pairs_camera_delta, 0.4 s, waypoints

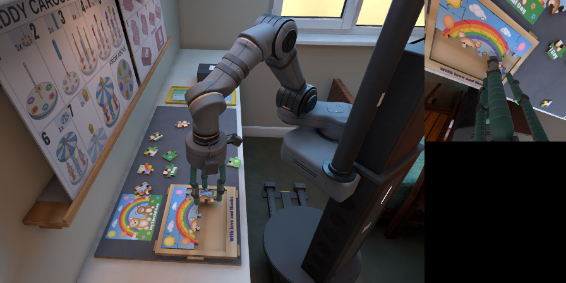R -15 147 761, 0 79 62, -95 -20 25, 56. Base. Camera 633, 1 -79 -61

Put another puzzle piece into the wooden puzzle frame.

position x=-3 y=+12 z=-8 rotation rx=-0.4 ry=-2.1 rz=-1.4 grip=-9 | base forward=+0 left=+0 turn_left=+0.0
